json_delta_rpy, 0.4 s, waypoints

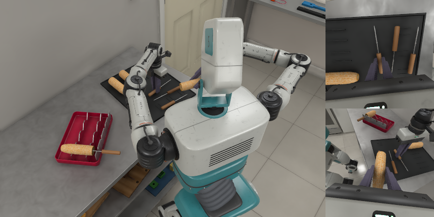R 451 -162 121, 7 70 -71, 100 -9 0, 40. L 587 -9 28, 0 0 -100, -93 -36 0, 15. Base. Camera -488 435 1134, 62 -28 -73, -42 -91 -2

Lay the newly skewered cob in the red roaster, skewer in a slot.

{"right": {"position": {"x": -0.2, "y": 1.2, "z": 0.0}, "grip": 0.28}, "left": {"position": {"x": -10.8, "y": 20.6, "z": 65.8}, "rotation": {"roll": 0.0, "pitch": -0.1, "yaw": -3.0}, "grip": 0.00}, "base": {"forward": 0.0, "left": 0.1, "turn_left": 0.0}}
